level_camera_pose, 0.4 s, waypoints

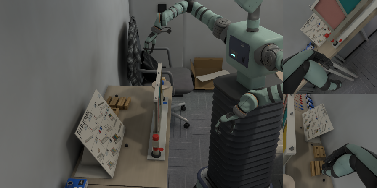R 22 781 1907, -1 100 0, -83 -1 -56, 12, tips 12 29 105, 18 55 107, 3 53 108. L 355 945 1283, 1 100 0, 100 -1 -5, 41, tips 13 -13 105, 18 -66 106, 4 -66 105. Base. Camera 1146, -2 49 87, 100 4 0
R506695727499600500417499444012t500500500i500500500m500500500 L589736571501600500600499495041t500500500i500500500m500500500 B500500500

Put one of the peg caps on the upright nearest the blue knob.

R519693709500600500422500437000t499505499i500497499m501497499 L589736571501600500600499495040i500499500m500499500
